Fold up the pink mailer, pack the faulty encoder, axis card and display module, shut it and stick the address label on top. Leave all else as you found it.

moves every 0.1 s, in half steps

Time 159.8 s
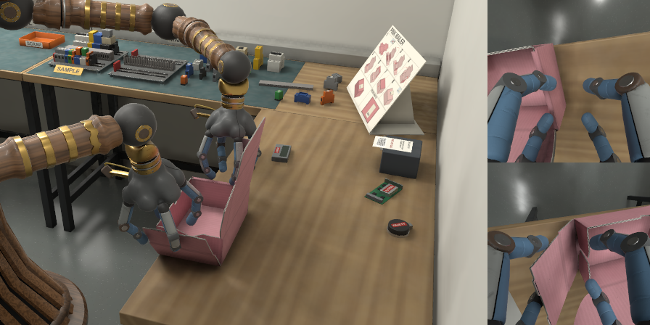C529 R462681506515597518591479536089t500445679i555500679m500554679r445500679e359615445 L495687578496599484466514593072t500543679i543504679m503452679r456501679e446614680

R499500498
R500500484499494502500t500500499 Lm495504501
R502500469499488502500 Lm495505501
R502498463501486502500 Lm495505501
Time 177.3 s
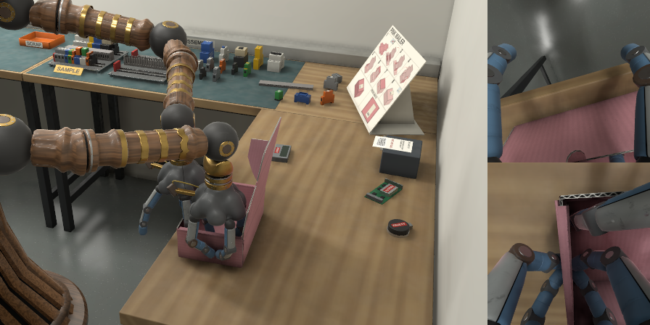C529 R490701512500600498589501546013t500482672i515502670m503515671r486498670e393615477 L469707546505600495483505598196t500610679i610500679m499393680r390500679e448619651

Lm501496499
hold
Lm502495498
Rt500504497i495500497m497494496r505501497 Lm502494498
R499498504t500501500i499500500m499499500r501500500 Lr502500501
R497496503t500499500i501500500m500501500r499500500 Lm502493498
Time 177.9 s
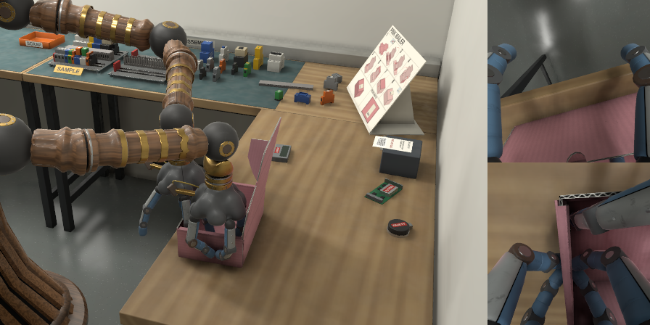C529 R490701512500600498589501546013t500482672i515502670m503515671r486498670e393615477 L469707546506600495482506598196t500610679i610500679m499393680r389500679e448620651

R495492503502498499500t500499500i502500500m500502500r498500500
R496490501505494497500t500498500i502500500m500502500r498501500 Lm503492497
R496488501507492498500t500498500i503500500m500502500r498501500
R496476501507494498500t500497500i503500500m500503500r497501500 Lm503492497r502500501
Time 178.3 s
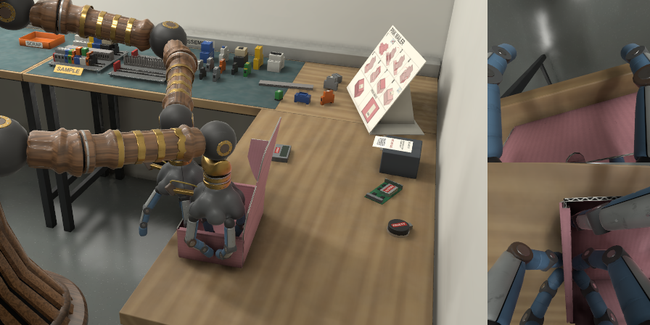C529 R490699512501600501587498550019t500479673i517502671m503518671r482498671e392615475 L469707546506600495482506598196t500610679i610500679m499392680r390499679e448620651

R498450501509496498500t500487503i514499504m498513504r485502504e500482494 Lm503492497
R501428502511498499500t500487504i512498505m498512505r485502505e500470494 Lr502501501
R504424509511500497500t500488505i513498506m498513506r483502507e503474497 Lm504493497
R505440518511500497500t500496503i507499504r493501504e502484501 Lm504493497r502502500
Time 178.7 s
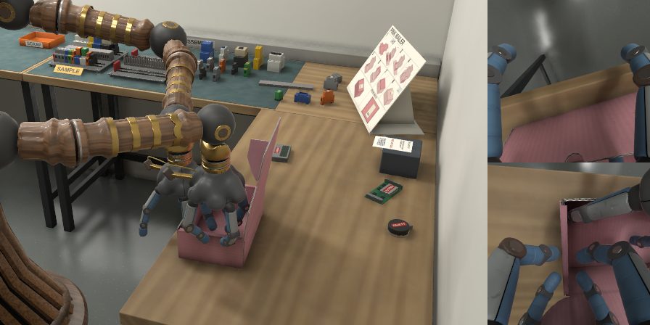C529 R491686513503600508586493551044t500466677i530501675m501530676r468499676e390610471 L469707546507600496482506598196t500610679i610500679m499390679r390498679e448620651

R506472524509500498500i505499503m499505503e507498510 Lr502503500
R504500522506500500500i503499502m499503502r500500501e510510515
R503516513e510516515
R499522504i502500501e504516509 Lm504496498r501504501
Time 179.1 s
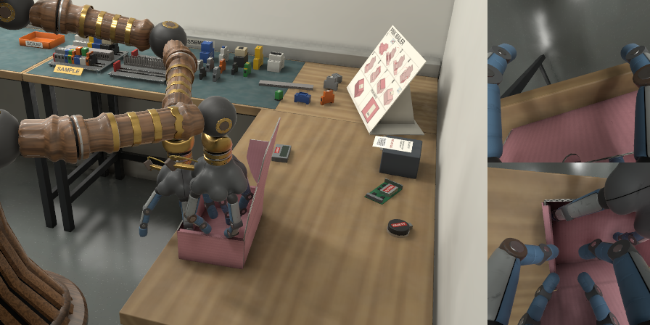C529 R492684517503599513586490550050t500465678i534500678m500535679r465500678e391610472 L469707546507600496483505598196t500610679i610500679m500387678r391498679e448619650

R498526501t500499501m500501500 Lm504497498
R498532501 Lm504498499r501504501
R499532502t500497502 Lm504499499
Rt500496503r498498502
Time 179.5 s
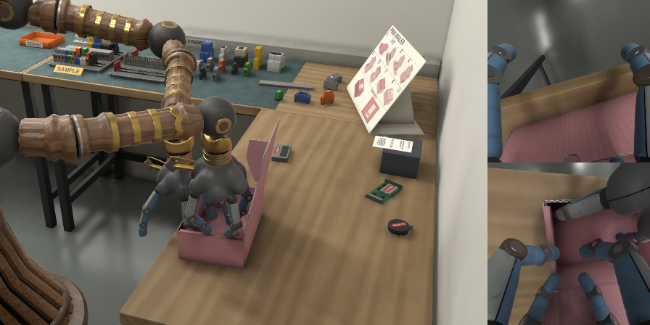C529 R492685517503599512586491550049t500467677i536500679m500535679r465502677e391610473 L469707546506600496482505598196t500610679i610500679m500387677r390499679e448620650

Rt500495503r498497502 Lm504500500
Lm504500500r502504501
Rt500494504r497497503 Lm504501501
Rr497497503
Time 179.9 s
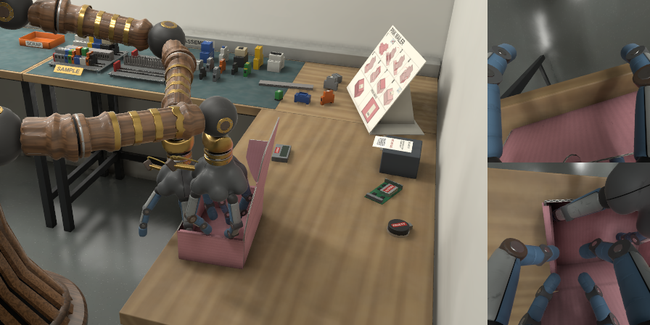C529 R492685517503599511586492550049t500467677i536500679m500536679r466501678e392610474 L469707546507600496483505598196t500610679i610500679m500387677r390500679e448620650

R498522499t500494504r497497503 L500500506m504502501
R499502496505498497500t500493504 L502490521501498504500
R496476491505496497500r496497502 L506478539501496504500m503504501
R493448488503494497500t500494502e490476485 L511470557501498502500r502501500
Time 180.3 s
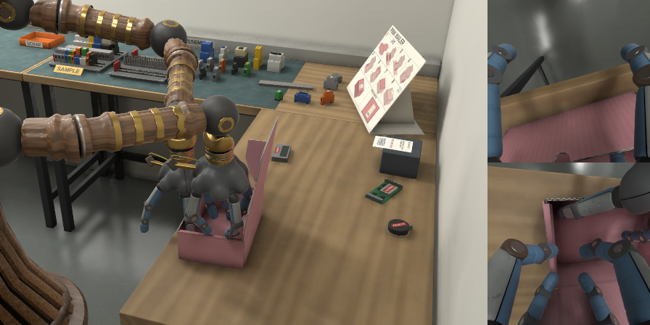C529 R492683516502599512585492551054t500461681i536500679m500536679r464498680e391609473 L470706550505600497481504598196t500610679i610500679m504389678r391503679e448619654

R483434485504488495500t500502499i499500500m500499500r501501499 L509454557m497501501r500498500e504472547
R469446479502476492500t500505498 L503424534r499497499e505454528
R459464470503468490500t500506498i498500500m500498500r504502499 L501400517m497500500
R456474465503464490500 L503404526
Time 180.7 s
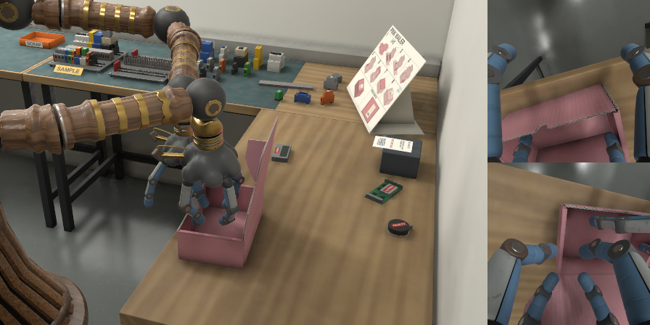C529 R488672512505599514578487562052t500464680i535500679m500535679r464499679e384604464 L472693558505600496481505598196t500610679i610500679m501390679r391501679e449610663

R458474463503464490500t500503499r503501499 L510424538501494502500t500496500i495500500m499505500r504499500
R459474468502464492500i499500500m500499500 L515454542499482502500t500490500i489500500m499510500r510500500e499478527
R459474470502464492500i498500499r502500499 L515478544499472502500t500489500i488500500m500512500r512500500e497490524
R459474468502464492500t500505498i493500497m500494497r507500497 L515492552501466502500t500490500i488500500m500511500r511500500e495498532
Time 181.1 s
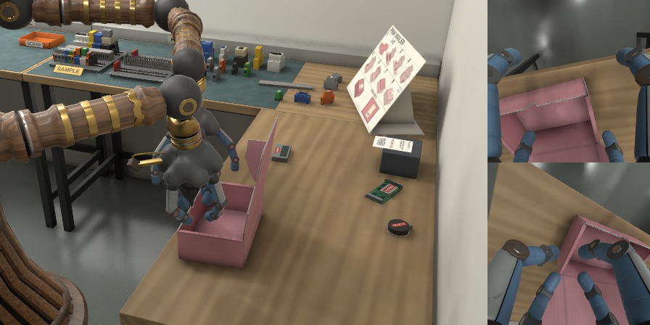C529 R479667504508598517557481580047t500467679i534500679m500534679r467500679e374603454 L474679565505600497472504596186t500603679i602500679m500398679r398500679e449604671

R457474467502464492500t500502500i497500500m500497500r502500500 L512496560501464502500t500493500i488500500m500511500r511500500e493504540
R457474467502464492500t500504498i494500498m500494497r505500498 L511498563499464502500t500495500i488500500m500511500r512500500e492506543
R459472468501466490500t500499501i503500502m500502502r497500502 L512498561500464500500t500495500i488500500m500511500r511500500e492502545
R459474468501466490500t500501500i499500500m500499500r501500500e463506475 L514500560500462500500t500494500i488500500m500511500r511500500e491500539
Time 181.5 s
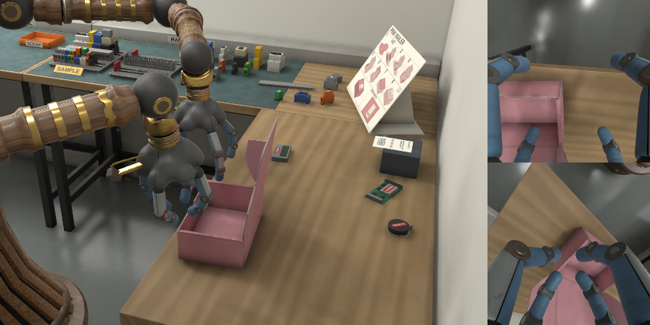C529 R469661496511597521528477593038t500471678i528500677m500529677r471500677e364604446 L478679580504600498444504583160t500593679i586500679m500413679r414500679e447604682

R457472467502464492500t500505498i492500497m500492497r508500497e463498477 L517496557501462502500t500492500i488500500m500511500r512500500
R459470468502464492500t500501501i499500501m500499501r501500501 L524496555501464502500t500491499i488500500m500511500r512500500
R457476469502464492500t500503499i496500498m500496498r504500498 L528502549499464502500t500491499i488500500m500511500r512500500
R459474468502464492500t500497502i504500503m500504503r496500503 L533498545499464502500t500491500i488500500m500511500r512500500
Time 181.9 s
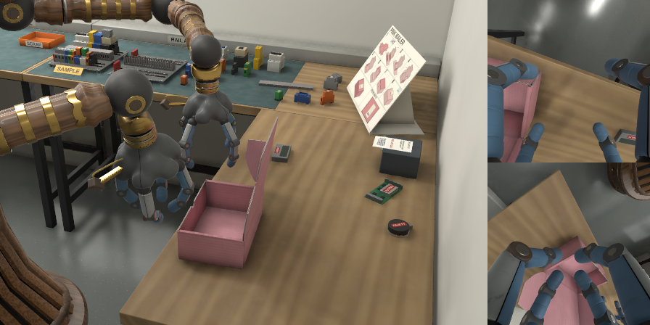C529 R460655489511596526500474597034t500472678i526500678m500526677r474500677e354604440 L483678591503600499423503564137t500582679i572500679m500426679r427500679e444605690

R460474466503464490500t500501500i499500500m499500500r500500501 L536498543499464502500t500491500i488500500m500512500r512500500
R459474468503464490500t500505498i493500497m500493497r507500497e467500485 L541498538500462500500t500490500i488500500m500512500r512500500e499496504
R457474469502466492500t500502501i499500501m500499501r502500501 L547498534502462501500t500490500i488500500m500512500r512500500
R457472467500466492500t500503499i495500498m500495498r505500498 L551496533500464500500t500489500i488500500m500512500r512500500
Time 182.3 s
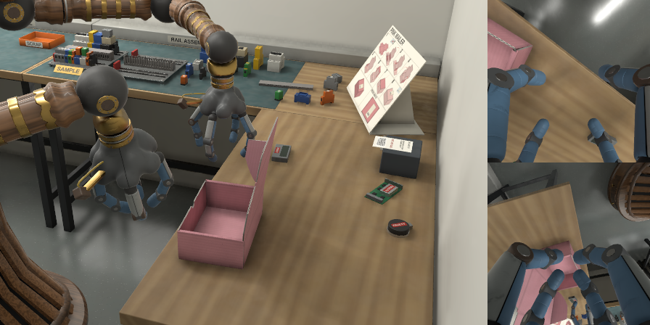C529 R452649481510595530472474592028t500476677i522500676m500523676r477500676e345604436 L492678600502600500408501539112t500571679i558500679m500439679r441500679e443604693

R459474468502464492500t500497502i504500503m500505503r496500503 L552498529499464502500t500488500i488500500m500513500r512500500
R459472468502464492500t500501500i499500500m500499500r501500500 L554498530499462502500t500488500i489500500m500513500r512500500
R466478474502470492500t500507497i492500496m500492496r509500496 L554498530500462500500t500488500i495500500m500506500r506500500
R481488486501484496500t500499500i501500500m500501500r499500500 L554498530501464498500t500488500i496500500m500506500r505500500e504500485
